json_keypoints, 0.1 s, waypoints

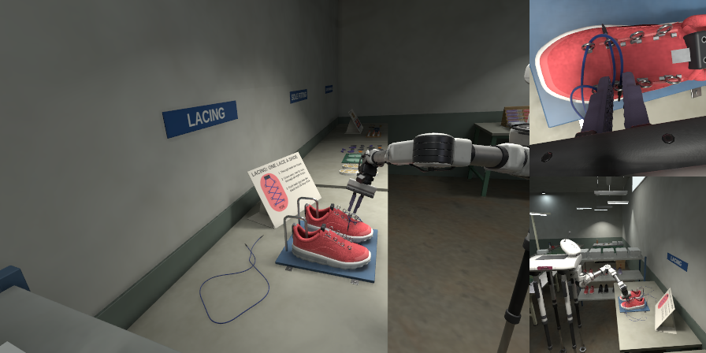R 761 -35 124, 30 34 -89, 95 2 32, 12. Base. Camera 659 1025 639, 40 -86 -32, -92 -39 -9
{"arm": {"points": [725.5, -75.6, 231.6, 745.9, -35.6, 119.2, 775.9, -35.1, 129.3]}, "base": [0.0, 0.0, 0.000]}

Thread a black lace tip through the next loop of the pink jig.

{"arm": {"points": [721.1, -105.2, 215.1, 744.5, -52.8, 108.3, 776.2, -58.3, 117.8]}, "base": [-0.2, 0.1, 0.000]}
